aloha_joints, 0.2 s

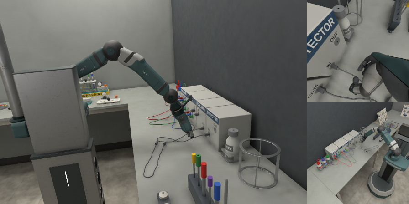R joints 104 55 84 20 94, -66 -649 81, 51 -46 -73, -81 3 -58, 12, tips 17 28 106, 17 66 108, 6 43 74. Torso joints 690. Base. Camera -1070 -322 588, 95 -13 -30, -16 -98 -8
[1.812, 0.963, 1.460, 0.356, 1.642, 0.12, 0.017, 0.028, 0.106, 0.017, 0.066, 0.108, 0.006, 0.043, 0.074, 0.690, 0.000, 0.000, 0.000]

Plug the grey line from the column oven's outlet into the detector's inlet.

[1.803, 1.054, 1.319, 0.405, 1.647, 0.05, 0.017, 0.033, 0.105, 0.018, 0.062, 0.107, 0.006, 0.043, 0.073, 0.690, 0.000, 0.000, 0.000]
